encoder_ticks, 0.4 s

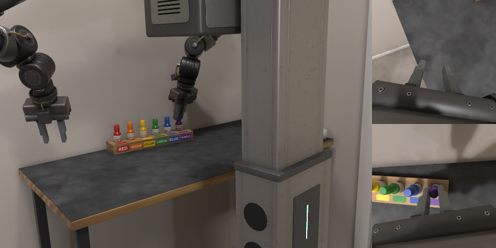R joints 73 37 -112 88 -41 -27 131, 572 -292 93, 35 2 -94, 6 -100 0, 18. L joints 53 55 -80 116 -55 -32 95, 448 275 148, 29 -24 -93, -63 -78 0, 38. Torso joints 871. Base. Camera -593 719 425, 72 -65 -23, -68 -74 -4
2876,2474,773,3045,1578,1746,3536,18,2648,2675,1143,3367,1421,1688,3128,38,871,0,0,2048

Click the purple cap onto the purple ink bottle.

2861,2464,770,3014,1593,1760,3521,0,2652,2670,1144,3361,1415,1691,3131,38,870,0,0,2048
